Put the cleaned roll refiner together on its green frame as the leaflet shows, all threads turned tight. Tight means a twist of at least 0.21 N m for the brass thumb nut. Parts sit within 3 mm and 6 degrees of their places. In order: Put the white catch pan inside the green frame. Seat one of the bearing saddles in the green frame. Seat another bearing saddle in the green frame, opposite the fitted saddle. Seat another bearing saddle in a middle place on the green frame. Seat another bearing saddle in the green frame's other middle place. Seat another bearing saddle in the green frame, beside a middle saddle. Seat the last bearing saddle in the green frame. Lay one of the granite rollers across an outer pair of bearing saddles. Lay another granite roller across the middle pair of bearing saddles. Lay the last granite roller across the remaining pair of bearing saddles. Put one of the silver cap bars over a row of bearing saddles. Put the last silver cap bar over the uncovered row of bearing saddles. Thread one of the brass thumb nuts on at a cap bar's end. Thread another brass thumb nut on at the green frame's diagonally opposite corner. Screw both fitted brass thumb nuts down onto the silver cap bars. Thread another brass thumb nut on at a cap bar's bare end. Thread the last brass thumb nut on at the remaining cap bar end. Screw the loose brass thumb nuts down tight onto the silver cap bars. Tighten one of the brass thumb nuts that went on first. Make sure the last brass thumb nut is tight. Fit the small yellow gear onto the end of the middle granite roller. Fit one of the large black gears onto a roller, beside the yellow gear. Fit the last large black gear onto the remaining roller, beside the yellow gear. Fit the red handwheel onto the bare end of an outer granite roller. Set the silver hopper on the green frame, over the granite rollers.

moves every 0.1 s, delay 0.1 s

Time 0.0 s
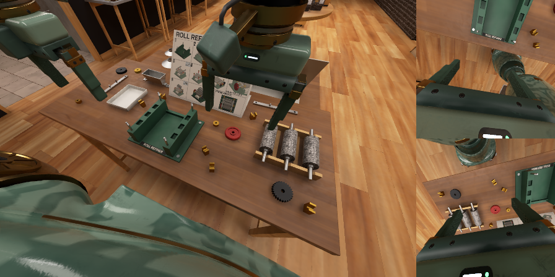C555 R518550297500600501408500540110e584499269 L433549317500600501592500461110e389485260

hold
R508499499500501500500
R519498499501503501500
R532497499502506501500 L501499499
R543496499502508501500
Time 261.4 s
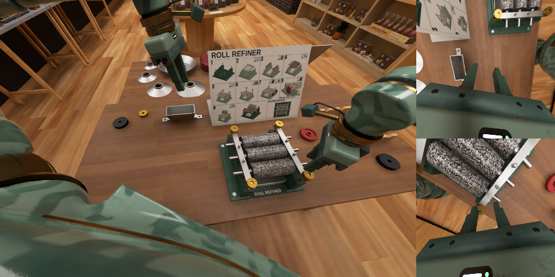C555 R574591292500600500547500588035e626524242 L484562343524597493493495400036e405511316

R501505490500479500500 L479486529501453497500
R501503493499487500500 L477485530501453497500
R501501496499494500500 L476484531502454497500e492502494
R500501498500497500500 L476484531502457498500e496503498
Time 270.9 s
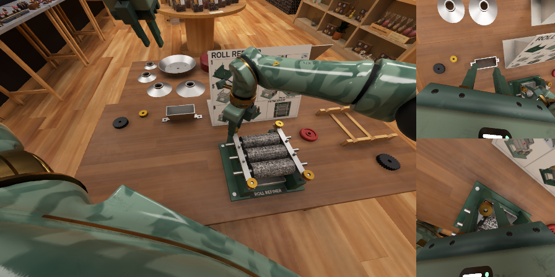C555 R527599328500600500560500580035e580532281 L461548372514594531597493478036e399510310

R500500499500553500500
R500500499500554500500
R500500499500555500500e501511501
R500500500500555499500
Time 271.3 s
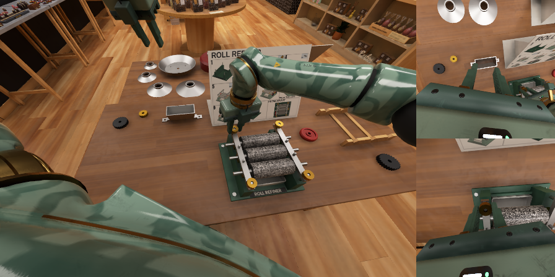C555 R527599328500600501600500510028e581536281 L461548372514594531597493478036e399510310

R500500500500554500500
R500500500500554500500
R500500499500554499500
R500500499500551499500
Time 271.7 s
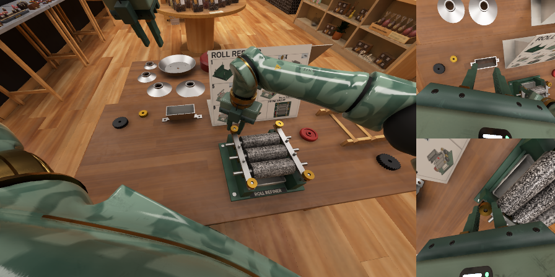C555 R527599328500600500582500443028e581538281 L461548372514594531597493478036e399510310

R500500499500532500500
R500500499500512500500
R500500499
hold
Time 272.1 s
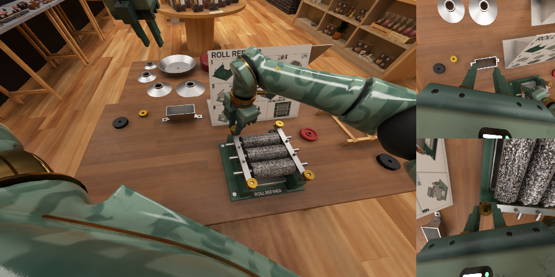C555 R527599328500600501545501411026e581541281 L461548372514594531597493478036e399510310

R500500499500503500500
R500500499500521500500
R500500499499538500500
R501500500499530500500e499509500
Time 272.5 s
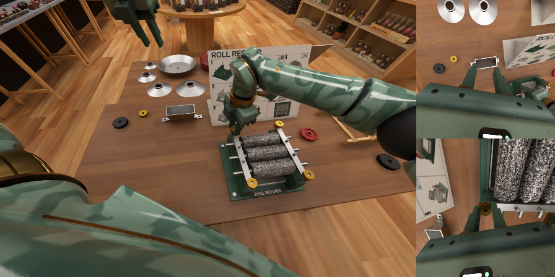C555 R526599328500600501534501406026e582541281 L461548372514594531597493478036e399510310

hold
R500500499
R500500499500501499500
hold
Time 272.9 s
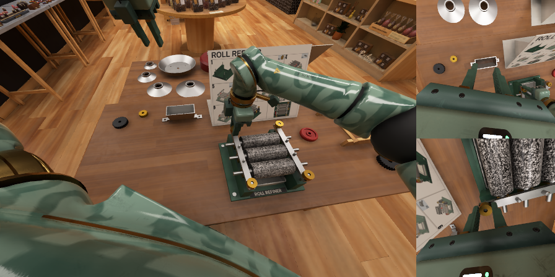C555 R527598328500600500509500400027e581544281 L461548372514594531597493478036e399510310

R500500499500501500510
R500500499500501500508
hold
hold
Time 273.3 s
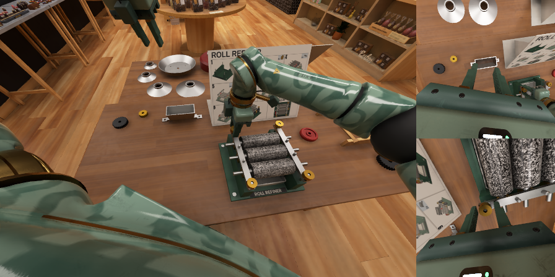C555 R526599328500600500508500400035e581544281 L461548372514594531597493478036e399510310

R500498500
R500495500
R500490499
R500486499
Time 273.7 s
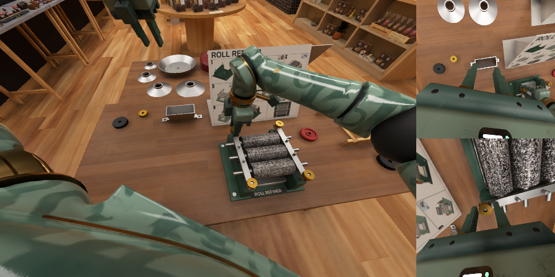C555 R527598328500600500507500400035e581543281 L461548372514594531597493478036e399510310

R500484500
R500482500
R500482499
R500488499
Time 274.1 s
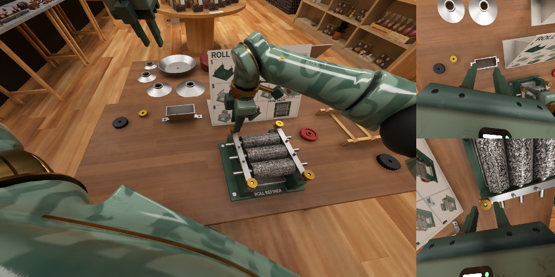C555 R526591328500600500507500400035e581539281 L461548372514594531597493478036e399510310

hold
R500499500
hold
hold
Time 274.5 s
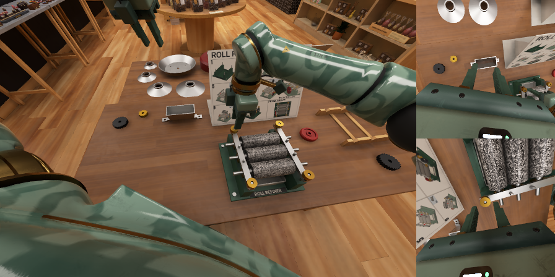C555 R526588328500600500507500400035e581537281 L461548372514594531597493478036e399510310

B500501506
B500502516
B500503527
B499504537
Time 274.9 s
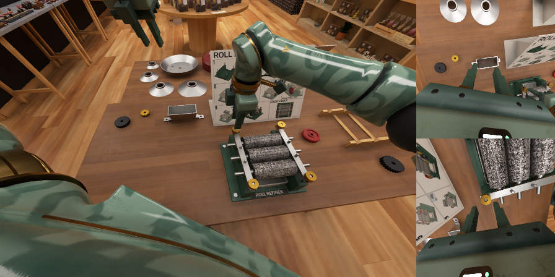C555 R526588328500600500507500400035e581537281 L461548372513594531597494478036e398510310

B499506546
B499507555
B499507563
B499508569
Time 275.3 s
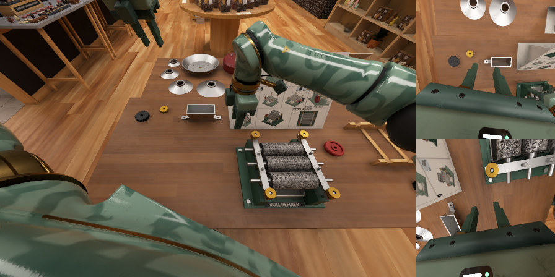C555 R526588328500600500507500400035e581537281 L461548372513594531597493478036e398510310

B499509573
B498509576
B498509578
B499510578
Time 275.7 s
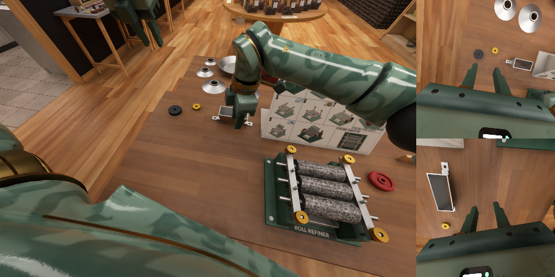C555 R526588328500600500507500400035e581537281 L461548372514594531597493478036e399510310

B499509576
B498509572
B499508567
B499507560
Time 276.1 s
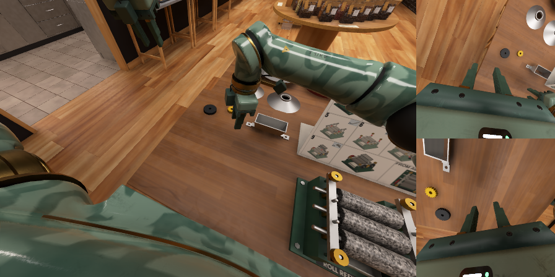C555 R526588328501600500507500400035e579537283 L461548372514594531597493478036e396510308

B499506553
B499506544
B500504534
B500503523
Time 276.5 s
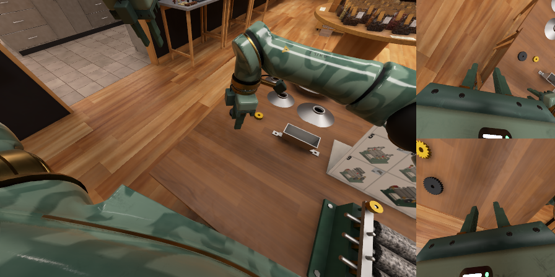C555 R527588328501600500507500400035e581537281 L461548372514594531597493478036e399510310

B500502513
hold
hold
hold
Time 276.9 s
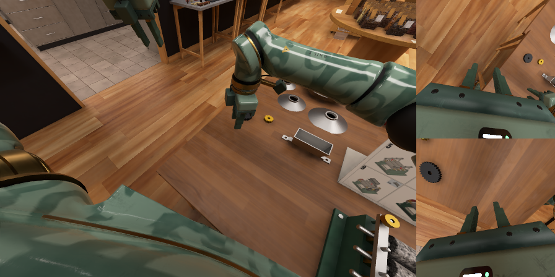C555 R527588328501600500507500400035e581537281 L461548372514594531597493478036e399510310

R511504506500494498500
R521509513501486495500
R530512519502478492500
R535513522504472490500
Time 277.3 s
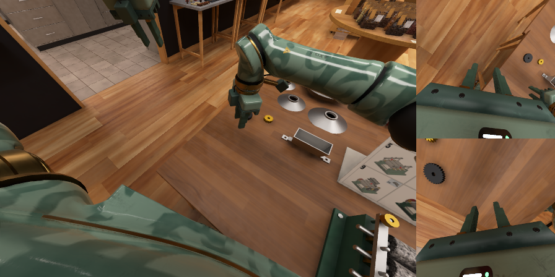C555 R533591332506600501522500402035e582535281 L461548372514594531597493478036e399510310

R539515525506466488500
R541516528508461487500
R540515530511459488500
R538515530513459490500
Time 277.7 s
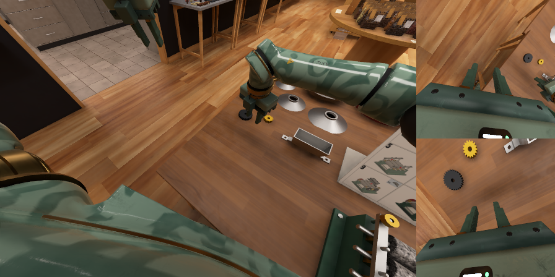C555 R548597342518597514563500422035e585535280 L461548372514594531597493478036e399510310

R536515529514460493500
R535515528514461495500
R532514526513466497500
R529512523512471498500
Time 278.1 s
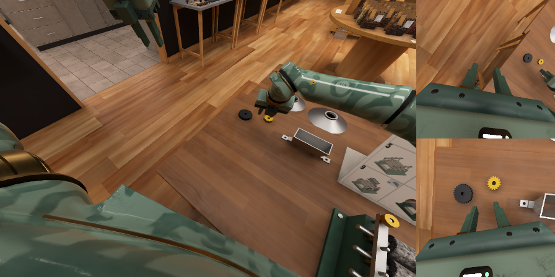C555 R564603355512590543596500472035e598541274 L461548372514594531597493478036e399510310

R523510519510479500500
R517507514507486501500
R510504508504492501500
R505501504502496500500
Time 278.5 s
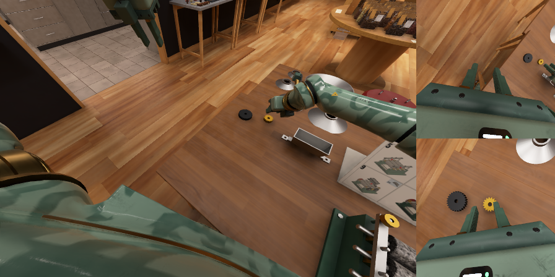C555 R575608364497583556600500506035e605548268 L461548372514594531597493478036e398510310

R502501501
hold
hold
hold
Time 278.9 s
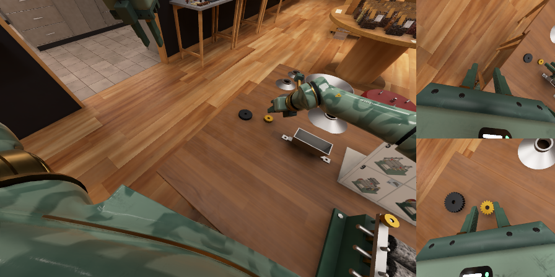C555 R576609365495582557600500509035e605549268 L461548372514594531597493478036e399510310

hold
hold
hold
R499499500
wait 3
R500509502500500501521
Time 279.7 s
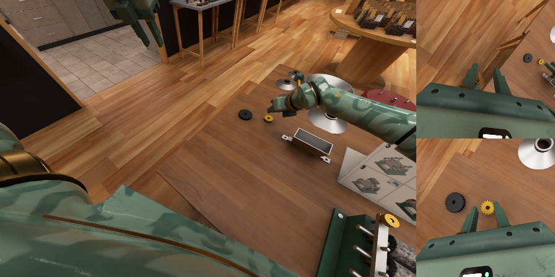C555 R576609365495582557600500509035e605549268 L461548372514594531597493478036e399510310

R499519505
R499525507
R498526506
R499523503
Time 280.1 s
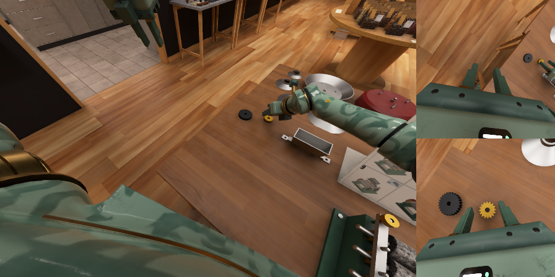C555 R576618367494582557600500509056e602554269 L461548372514594531597493478036e399510310

R500516502
R500508501
hold
hold
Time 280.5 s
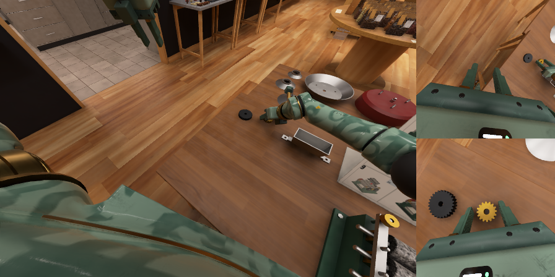C555 R575624368494582557600500509056e598559270 L461548372514594531597493478036e399510310

hold
R500499500500500500460
R500499500500500500460
R500499500500500500460
R500499499500500500490
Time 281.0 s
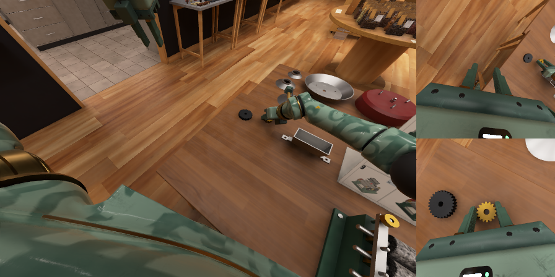C555 R575624369494582557600500509037e598559270 L461548372514594531597493478036e399510310

R500496499500500500490
R500490500500500500490
R500483500
R500478499
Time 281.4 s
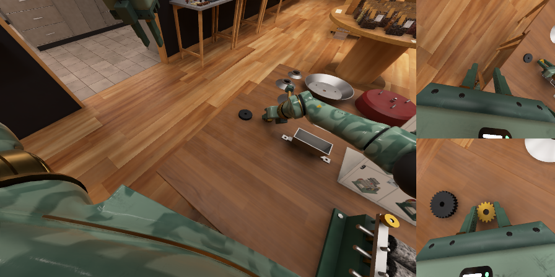C555 R575622369494582557600500509037e598557270 L461548372514594531597493478036e399510310

R500481499
R500491500
hold
hold
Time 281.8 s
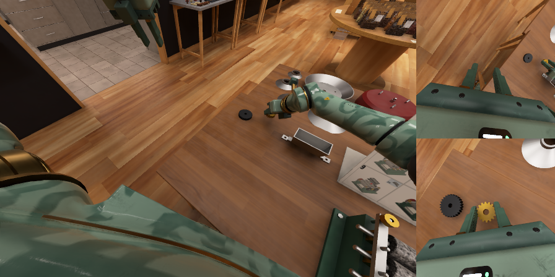C555 R575615369494582557600501509037e600554270 L461548372514594531597493478036e399510310

hold
R504491489
R510483479
R515477469
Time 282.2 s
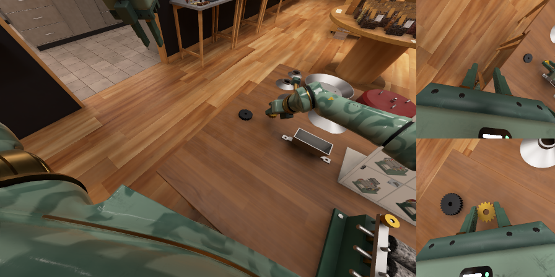C555 R577612366495582557600500509037e603553269 L461548372514594531597493478036e399510310

R518475462
R520475456
R521478453
R522480453498502503500
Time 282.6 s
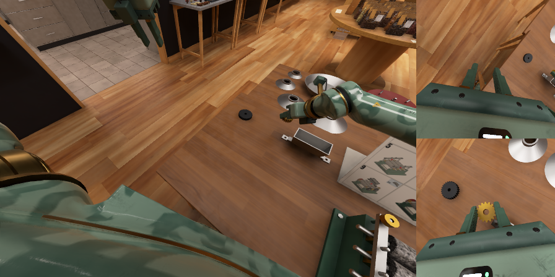C555 R585602349495582558600500509037e618546256 L461548372514594531597493478036e399510310

R521482454497504506500
R521484453495505510500
R521484451494507513500
R521484449493508514500
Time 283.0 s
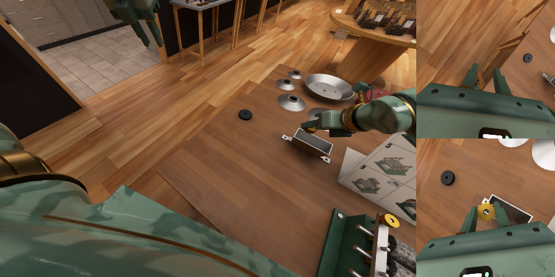C555 R594595328489583554599512502037e630541236 L461548372514594531597493478036e399510310

R521485449493508514500
R521487450493509515500
R521487450494510516500
R521488450494511516500
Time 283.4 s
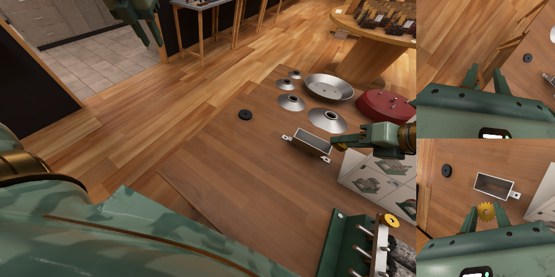C555 R603589307478584549594532487037e635540214 L461548372514594531597493478036e399510310

R521489449495512516500
R522490449496513516500
R522491450497514517500
R521492451499516518500
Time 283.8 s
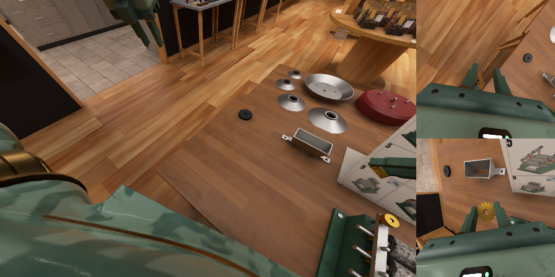C555 R614584282466580550577554466037e632539183 L461548372514594531597493478036e399510310

R521493451501517519500e477499444
R522494451503517521500e472503447
R522495452506518522500
R521496452509518522500
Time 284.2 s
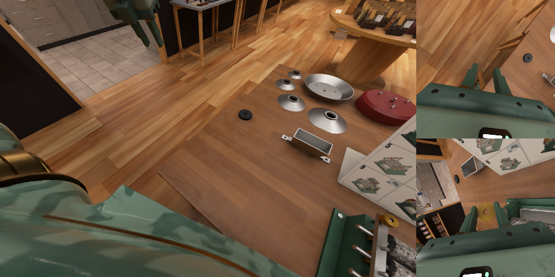C555 R623582261458565564545576453037e620539159 L461548372514594531597493478036e398510310

R521497452511518521500
R522498453513517520500e464518467
R522500453514516520500
R520502453515514518500
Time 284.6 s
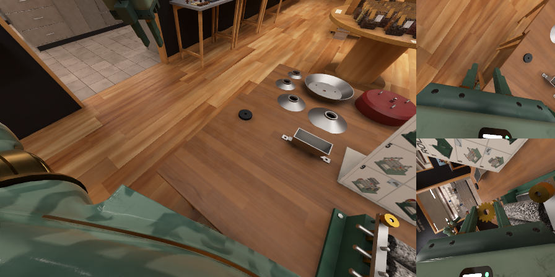C555 R632581242460541582511591460037e608543146 L461548372514594531597493478036e399510310

R519503454514513515500
R517505459511510512500
R515508463507507508500e488512495
R514515461503503504500e496510499
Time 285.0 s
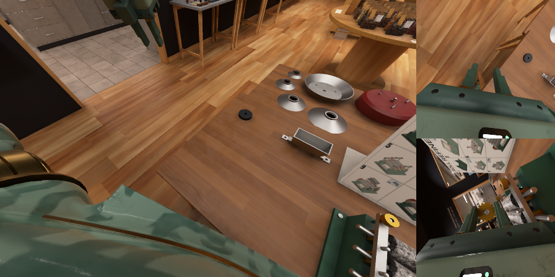C555 R641583221471515595484597480037e595552139 L461548372514594531597493478036e399510310

R512523458
R505534465
R499541477
R495535489
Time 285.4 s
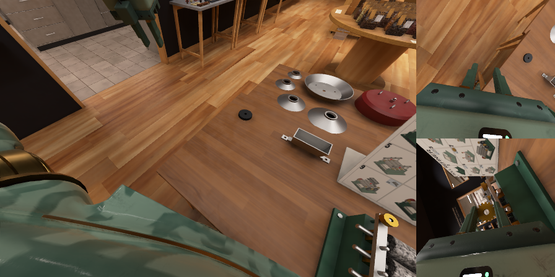C555 R643595207471513595483597481037e595555140 L461548372514594531597493478036e399510310

R493524497
R494512501
R495504503
hold
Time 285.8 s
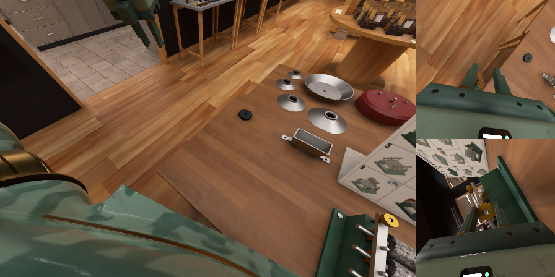C555 R641604206471514595483597481037e596559142 L461548372514594531597493478036e399510310

hold
hold
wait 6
R498501502
R497502503
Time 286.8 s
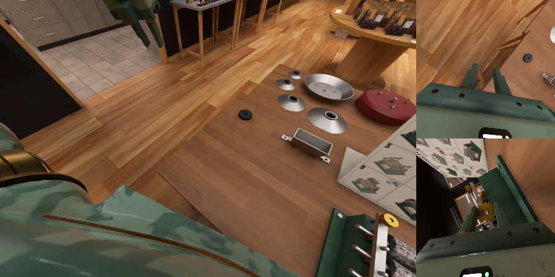C555 R640604206471514595483597480037e596559142 L461548372514594531597493478036e399510310

R496501503501500501500
R496500502
R496500502
R497500502
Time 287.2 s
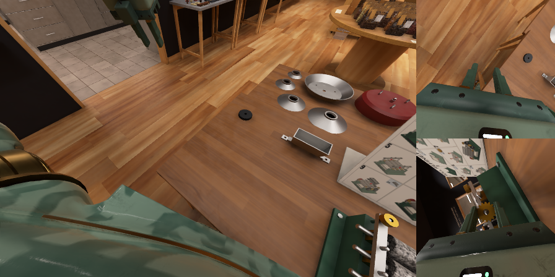C555 R639605208471513595482597481037e595560141 L461548372514594531597493478036e399510310

R496499503
R496499503
R497499503
hold
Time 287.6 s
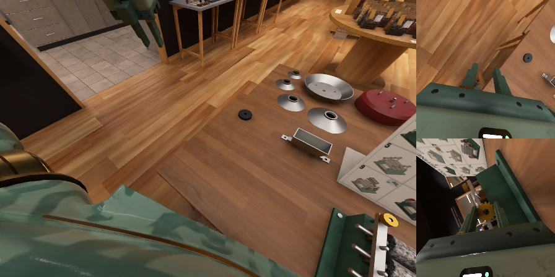C555 R637605209471513595483597481037e594560141 L461548372513594531597493478036e398510310

hold
hold
R496499504e494503498
R492499507
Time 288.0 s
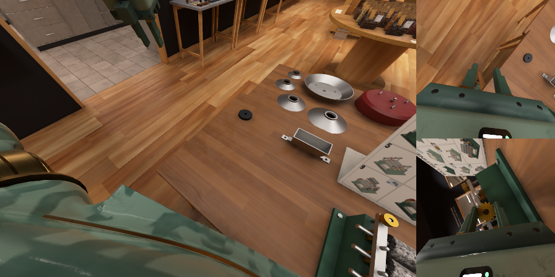C555 R637605209470513595482597481037e594559141 L461548372514594531597493478036e399510310

R492499508
R493499507
R496499504
hold
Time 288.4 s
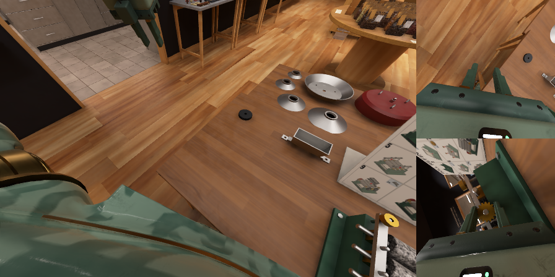C555 R634605212471513595483597481037e591560140 L461548372514594531597493478036e399510310

hold
hold
R499499501500500500510
R499499502500500500509
R500500501
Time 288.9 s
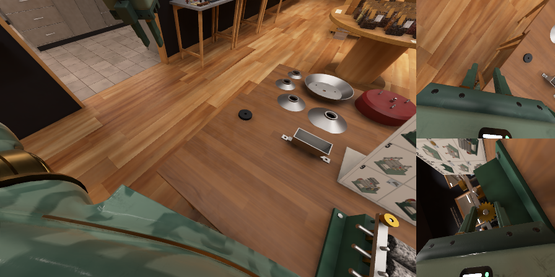C555 R633605212471514595483597481047e591560139 L461548372514594531597493478036e399510310

hold
R501499497
R502498491
R504495487
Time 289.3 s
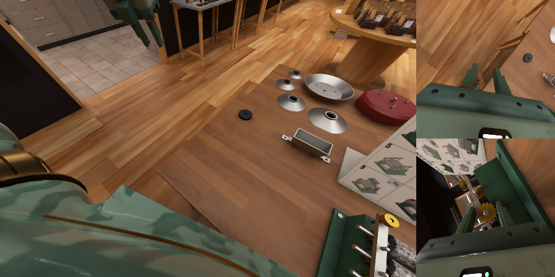C555 R634605212471513595483597481046e591560139 L461548372514594531597493478036e399510310

R506488487
R506476490
R506462496
R502458504500499499500e496482494
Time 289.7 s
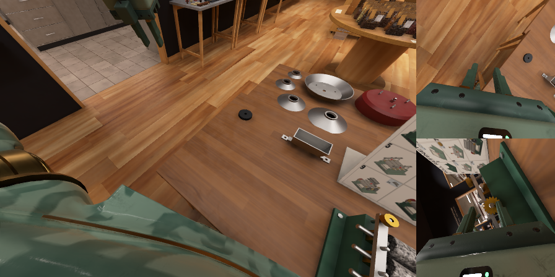C555 R636599207471514595483597481046e591556138 L461548372514594531597493478036e398510310

R496466514498497496500e495485495
R488475524495494493500e499485497
R481482534492491490500e503483499
R476487540490489488500e508483502
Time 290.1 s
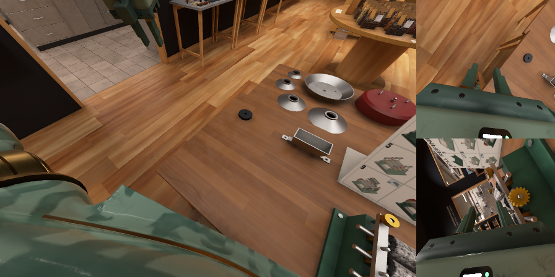C555 R634584212467520592489596476046e589548136 L461548372514594531597493478036e399510310

R474491544490489488500e513484505
R474494545491489488500e519486509
R474497545492489488500e524488513
R474499545492489488500e528490517
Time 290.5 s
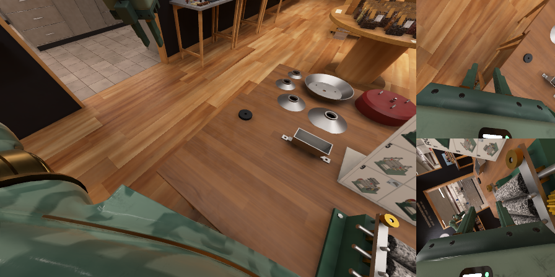C555 R624580231458540582512592462046e595541138 L461548372513594531597493478036e399510310

R475500546493488488500e534492524
R476502546494488488500e537493530
R476504547495488488500e539495536
R477506547496488487500e540498544
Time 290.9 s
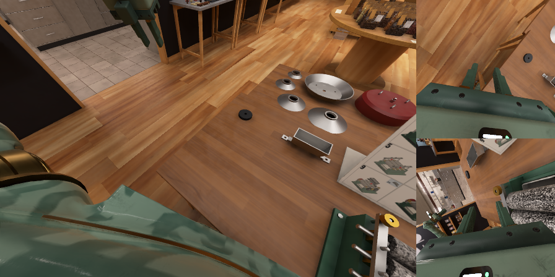C555 R613580251454556568536582456046e610537148 L461548372513594531597493478036e399510310

R478507547497488487500e538502548
R479508547499488487500
R480509548500488487500
R480508549502488486500
